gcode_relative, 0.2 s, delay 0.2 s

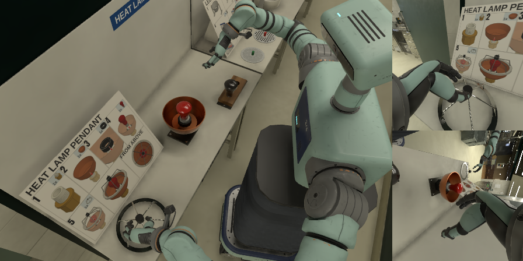R 394 -328 238, 62 -17 -77, 12 99 -12, 66, tips 12 0 105, 18 79 106, 4 79 106. L 522 287 108, 32 -60 -74, -88 -47 0, 37, tips 13 -15 105, 18 -64 106, 3 -65 105. Base. Camera 320 475 935, 8 -55 -83, -99 -16 0

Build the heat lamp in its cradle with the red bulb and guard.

T1 G91 G1 X-0.3 Y-0.5 Z0.4 A0.0 B0.0 C0.0 S66.8
T2 G91 G1 X2.6 Y-5.0 Z-10.1 A0.0 B0.0 C0.0 S26.8
T2 M100 (thumb) 0.0 -3.0 0.0
T2 M100 (index) 0.0 3.0 0.0
T2 M100 (middle) 0.0 3.2 0.0
